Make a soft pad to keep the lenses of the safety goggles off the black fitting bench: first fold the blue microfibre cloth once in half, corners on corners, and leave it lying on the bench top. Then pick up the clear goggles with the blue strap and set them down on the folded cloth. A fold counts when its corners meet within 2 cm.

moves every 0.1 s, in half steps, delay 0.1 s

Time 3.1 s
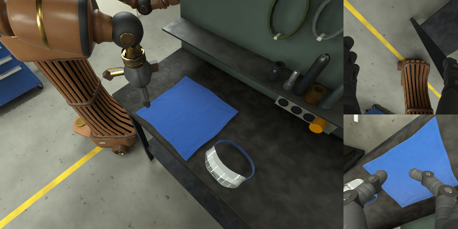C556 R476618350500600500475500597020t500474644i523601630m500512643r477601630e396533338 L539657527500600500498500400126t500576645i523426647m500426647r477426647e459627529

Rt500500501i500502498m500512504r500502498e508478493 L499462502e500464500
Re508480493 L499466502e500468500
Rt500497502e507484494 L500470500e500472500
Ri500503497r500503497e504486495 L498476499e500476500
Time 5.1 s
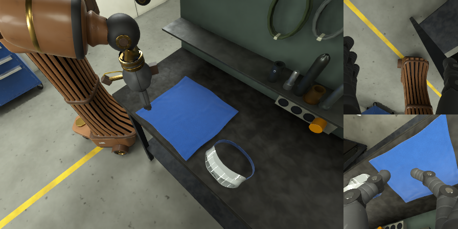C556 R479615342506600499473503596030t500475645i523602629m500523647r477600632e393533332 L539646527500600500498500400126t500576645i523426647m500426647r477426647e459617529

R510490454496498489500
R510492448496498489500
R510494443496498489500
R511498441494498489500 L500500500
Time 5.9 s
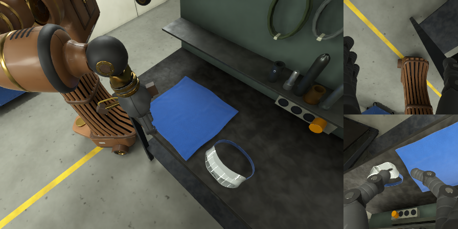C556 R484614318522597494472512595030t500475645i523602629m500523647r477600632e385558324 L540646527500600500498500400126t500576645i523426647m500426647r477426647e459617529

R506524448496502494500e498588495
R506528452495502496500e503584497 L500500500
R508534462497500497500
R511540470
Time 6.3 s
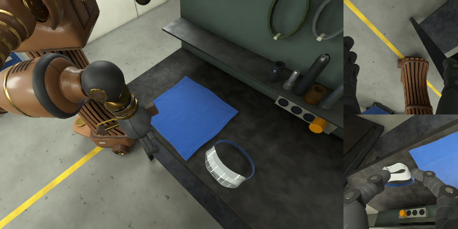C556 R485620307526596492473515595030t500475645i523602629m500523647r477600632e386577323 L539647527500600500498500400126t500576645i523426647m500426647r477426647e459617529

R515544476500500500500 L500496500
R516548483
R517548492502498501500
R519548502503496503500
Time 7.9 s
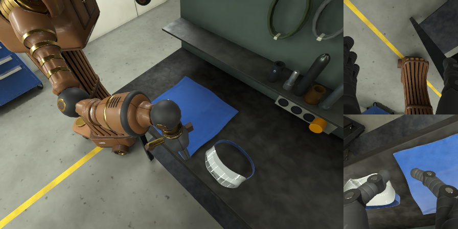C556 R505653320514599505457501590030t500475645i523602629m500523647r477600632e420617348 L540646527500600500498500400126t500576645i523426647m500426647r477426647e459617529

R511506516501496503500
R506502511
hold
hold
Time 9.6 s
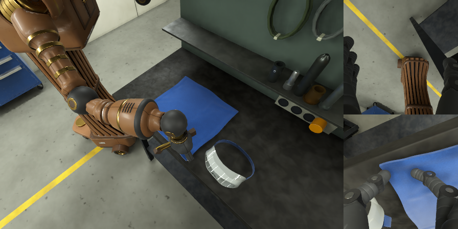C556 R507670323513599506454500589029t500475645i523602629m500523646r477600632e421622352 L539646527500600500498500400126t500576645i523426647m500426647r477426647e459617529

hold
R497506501t500505500m500496500r500503497
R496506505
R496506505m500496500
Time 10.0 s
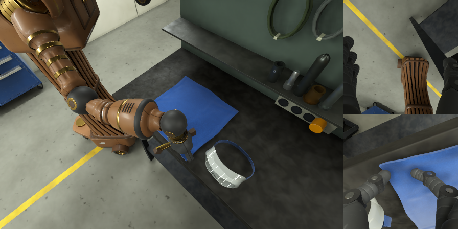C556 R507670323513599506454500589026t500477645i523602629m500521646r477600632e421622352 L539646527500600500498500400126t500576645i523426647m500426647r477426647e459617529

R498504505t500504500m500496500r500503497
R498504505t500504500m500496500
R496506505t500504500m500496500
R496504505t500504500m500496500
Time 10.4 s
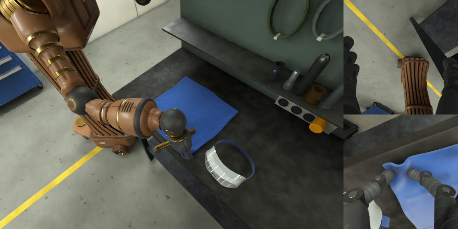C556 R507670325512599506454500589017t500482644i523602629m500517646r477599632e420623352 L539646527500600500498500400126t500576645i523426647m500426647r477426647e459617529

R496504505t500504501m500496501
R498504505t500504501m500497501
R498504505t500504500m500496500
R496506505t500505500m500495500
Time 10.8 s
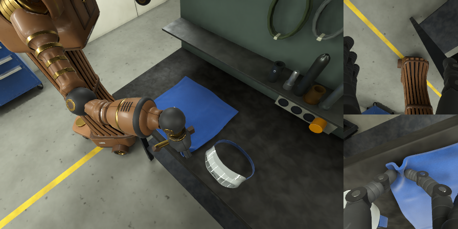C556 R506670326512599506454500589008t500486645i523602629m500512647r477599632e419623352 L539646527500600500498500400126t500576645i523426647m500426647r477426647e459617529

R496506505t500505500m500495500
hold
Rt500500499m500495500
Rt500500499m500494499
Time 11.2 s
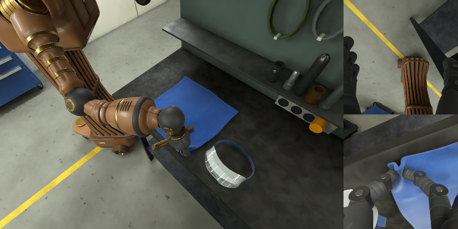C556 R506669326513599506454501589004t500488646i523602629m500509647r477599632e419623352 L539646527500600500498500400126t500576645i523426647m500426647r477426647e459617529

Rt500503499m500497499
R497502501t500507498i500498502m500492496r500502498
R494478508t500511496i500494505m500487493r500499501
R483450519501502498500t500513495m500483492r500496503
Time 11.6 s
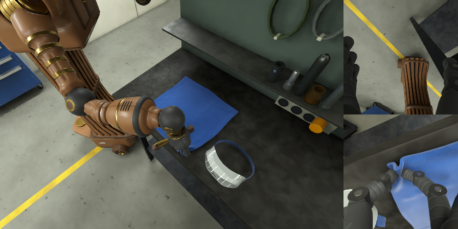C556 R505669327512599506454500589003t500488645i523602630m500508647r477598633e417623351 L540647527500600500498500400126t500576645i523426647m500426647r477426647e459617529

R469426534502504496500i500494505r500494504
R460420550503504499500i500494505r500494504 L497498501
R458424560502504501500i500493505r500493504 L499500502
R453434566502506501500i500493505r500493504 L501500503
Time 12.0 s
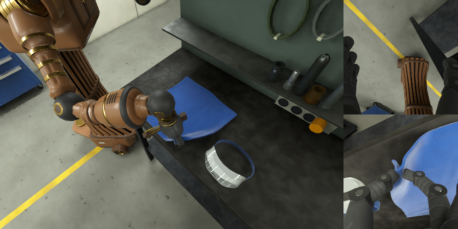C556 R498653335514599506457501590002t500489645i523594636m500508647r477592638e408621344 L539646527500600500498500400126t500576645i523426647m500426647r477426647e459617529

R446444568504506502500r500493504
R438452569503504503500i500495503r500493504
R433462566502504505500i500497502r500493504
R432476564503506508500r500494503
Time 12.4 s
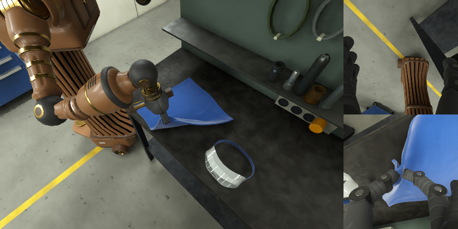C556 R486642350513599506461500592002t500489645i523587641m500508647r477583643e397614336 L540646527500600500498500400126t500576645i523426647m500426647r477426647e459617529

R440492556502504510500i500498501
R452504549502502510500i500499500r500497501
R472506529504502506500
Ri500498501 L501500498
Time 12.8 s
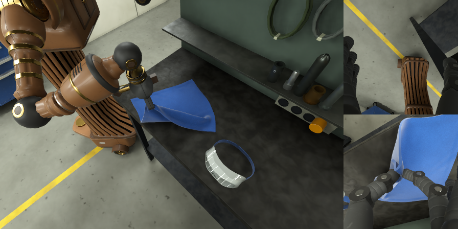C556 R474641362508600506463497593002t500489645i523585642m500508647r477578645e392609333 L539646527500600500498500400126t500576645i523426647m500426647r477426647e459617529

Ri500496502
hold
Ri500497501
Ri500497501
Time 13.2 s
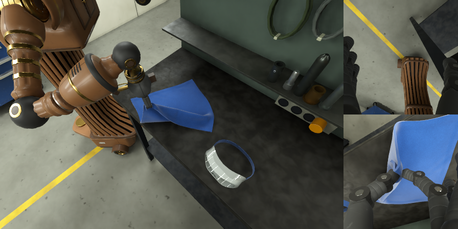C556 R473641362507599507464496593002t500489645i523581644m500508647r477577645e392609332 L540646527500600500498500400126t500576645i523426647m500426647r477426647e459617529

R491500509497498501500i500497501
R479502523496494500500i500497501
R469504534494492499500
R462506540494490499500
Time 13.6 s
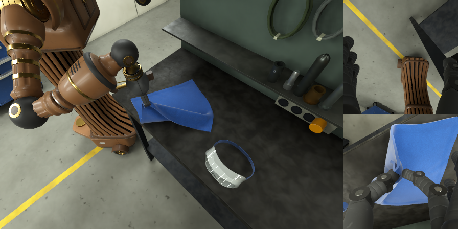C556 R470641366507600504460499592002t500489645i523578645m500508647r477577645e390609332 L540646527500600500498500400126t500576645i523426647m500426647r477426647e459617529

R461510542496490500500
R463514543496490500500
R466518542496488500500 L498500499
R469526541497488501500 L501500498
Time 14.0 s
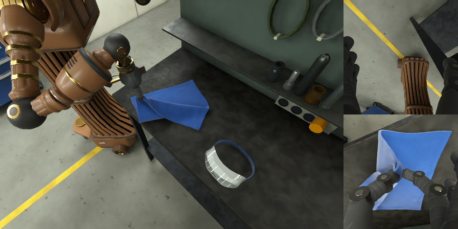C556 R462645376507600501452503588002t500489645i523577645m500508647r477577645e387613334 L539646527500600500498500400126t500576645i523426647m500426647r477426647e459617529

R473530536499490502500
R481528529499492502500
R487520518500494500500
R493510510
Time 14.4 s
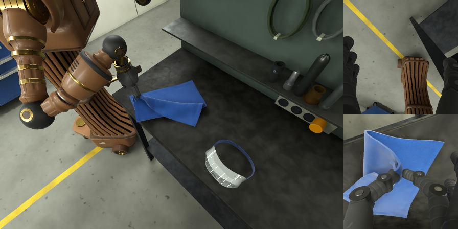C556 R457651382507600500447503585002t500489645i523577645m500508647r477577645e385623340 L540646527500600500498500400126t500576645i523426647m500426647r477426647e459617529

hold
hold
hold
R490506513502502501500
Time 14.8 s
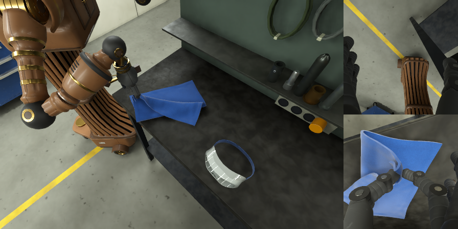C556 R457651383507600501447503585002t500489645i523577645m500508647r477577645e385624341 L540646527500600500498500400126t500576645i523426647m500426647r477426647e459617529

R480516526504502500500
R478528530507502499500
R479536528507504499500
R481542522
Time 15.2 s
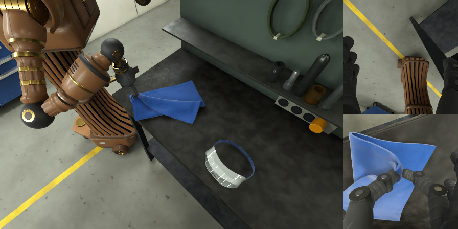C556 R453657389507600505449500586002t500489645i523577645m500508647r477577645e379628344 L539646527500600500498500400126t500576645i523426647m500426647r477426647e459617529

R486544518502502501500
R489538510502502501500
R493528506502502501500
R497514503500502500500
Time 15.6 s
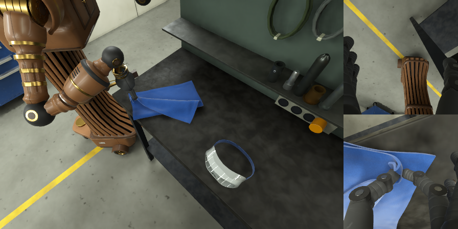C556 R450666391507600506450498587002t500489645i523577645m500508647r477577645e374635351 L539646527500600500498500400126t500576645i523426647m500426647r477426647e459617529

R497504501
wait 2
Ri500501500r500501500
R499496502t500506497i500507497m500490495r500507497
R498496504t500495499i500517491m500503498r500514492
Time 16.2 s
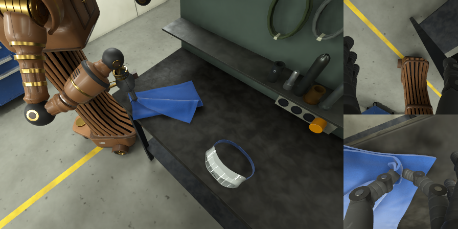C556 R450666391507600506451498587002t500489645i523578645m500508647r477578645e373636352 L539646527500600500498500400126t500576645i523426647m500426647r477426647e459617529

R496496505t500488500i500518489m500512500r500517490
R495492506t500487500i500517488m500514500r500516489
R494486508i500509492r500512491
R495472511t500495500i500506495m500505500r500508494
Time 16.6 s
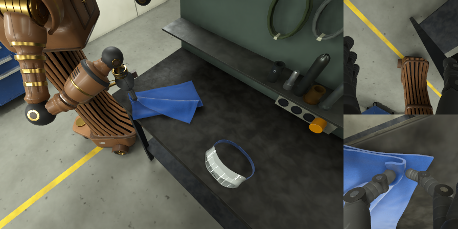C556 R449665393507600506451498587023t500479645i523599633m500519646r477597634e374636352 L539646527500600500498500400126t500576645i523426647m500426647r477426647e459617529

R496460509501500498500
R510452498504502495500
R528450486510502493500
R555456470510504492500 L498498499
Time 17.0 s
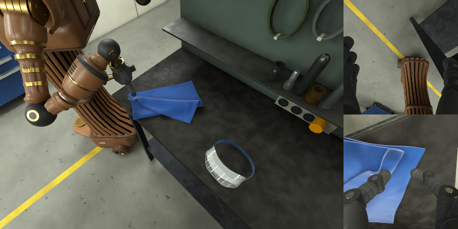C556 R451656393509599508451498587029t500476645i523603629m500522646r477601630e379625342 L540647527500600500498500400126t500576645i523426647m500426647r477426647e459617529

R581468457509506491500r500502498
R597480454507506490500
R604490454504506491500
R602498454501506492500
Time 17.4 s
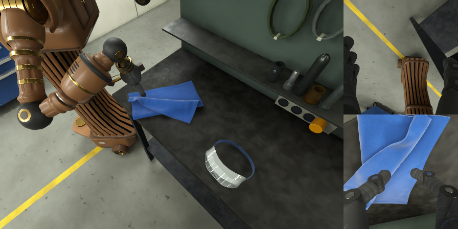C556 R469649384516598513455496589029t500476645i523603629m500522646r477601631e390625342 L539646527500600500498500400126t500576645i523426647m500426647r477426647e459617529

R598504452501506494500t500501500
R595510450500506496500
R592514451500506496500 L497498497
R586518455498506495500
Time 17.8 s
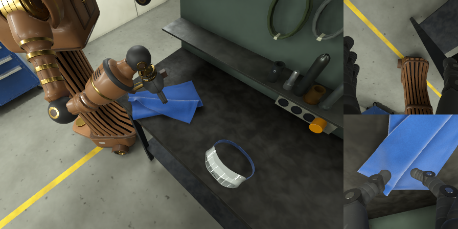C556 R491651373520597514458495591028t500476645i523603629m500522646r477601631e405632353 L539646527500600500498500400126t500576645i523426647m500426647r477426647e459617529

R578522463496506494500 L500500500
R561522471494504493500
R546520477494504493500
R524512486
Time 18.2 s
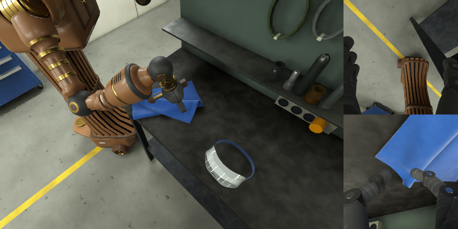C556 R507655366524596512461498592028t500477645i523602629m500522646r477601631e415634360 L540646527500600500498500400126t500576645i523426647m500426647r477426647e459617529

R506504496
hold
hold
hold
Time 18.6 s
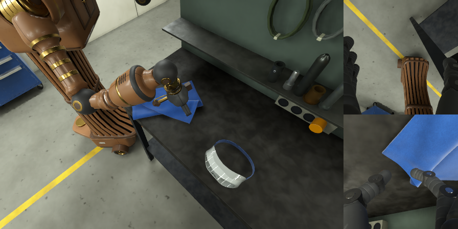C556 R509656364526596511462500593028t500477645i523602629m500522646r477601631e416634361 L539646527500600500498500400126t500576645i523426647m500426647r477426647e459617529

hold
R502520496500496500500
R504542495500490500500
R504552495500488500500
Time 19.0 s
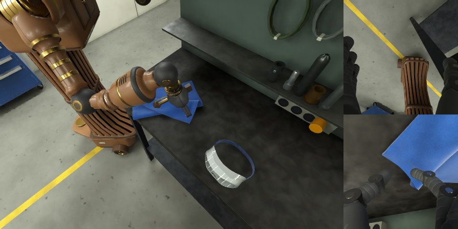C556 R510661364525596512459500591028t500477645i523602629m500522646r477601631e415635362 L539646527500600500498500400126t500576645i523426647m500426647r477426647e459617529

R502550496500490500500
R501540498500494500500
R500526500
R498512499
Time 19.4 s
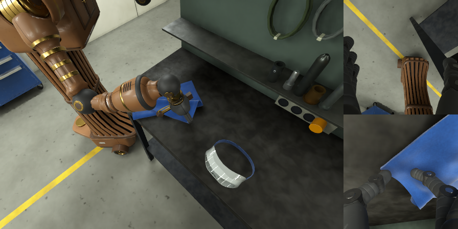C556 R510670364524596513454500589028t500477645i523603629m500522646r477601631e414637364 L539646527500600500498500400126t500576645i523426647m500426647r477426647e459617529

R498506499
Rt500499500
Rm500500501
hold
R497504501t500504500m500496500r500502498
R497504503m500495500
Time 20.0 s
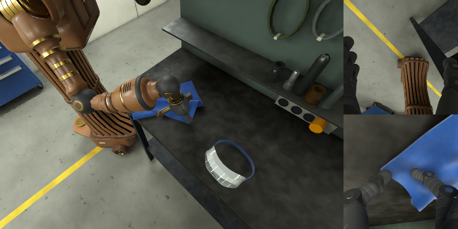C556 R510670364525596513454500589026t500477645i523603629m500521646r477601631e414637364 L539646527500600500498500400126t500576645i523426647m500426647r477426647e459617529

R498504505
R498504505t500504500m500496500
R496504505t500504500m500496500
R495504506m500496501
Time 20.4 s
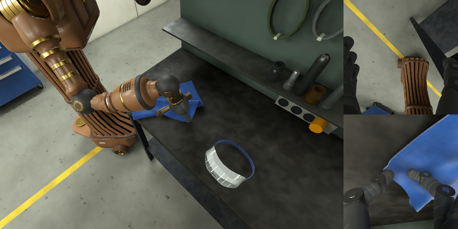C556 R510670365525596513454500589016t500482644i523603629m500516646r477600631e413638364 L539646527500600500498500400126t500576645i523426647m500426647r477426647e459617529

R497504507t500504501
R498504505t500504501m500496501
R495504506500500500500t500504500m500496500
R495504506t500505500m500496500
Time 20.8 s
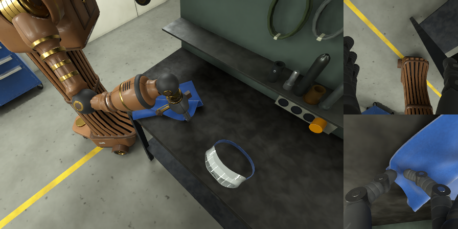C556 R509670366525596513454500589006t500486645i523603629m500510646r477600631e413638364 L539646527500600500498500400126t500576645i523426647m500426647r477426647e459617529

Rt500505500m500496500
Rt500505500m500496501
R497504501t500505500
Rt500505500m500495500
